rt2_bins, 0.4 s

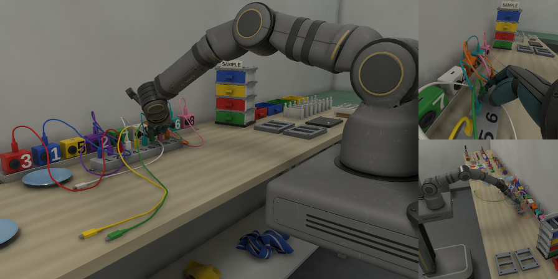R 706 -68 52, 65 -2 -76, -5 -100 -1, 3, tips 14 28 104, 14 50 105, 5 37 53. Base. Camera -90 646 326, 61 -75 -26, -77 -63 0

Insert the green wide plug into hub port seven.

0 122 128 126 125 129 132 255 128 128 128 128 128 128 128 128 127 128 128 128
